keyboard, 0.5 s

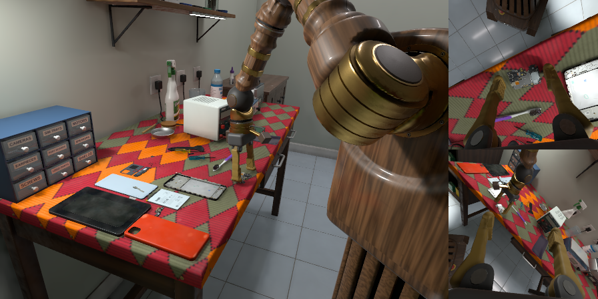R 327 140 791, -92 39 0, -14 -33 93, 100. L 77 376 722, 12 99 -8, -53 0 -85, 72. Camera 401, 2 40 92, 100 -5 0

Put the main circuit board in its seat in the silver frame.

L> d1 f6 x19
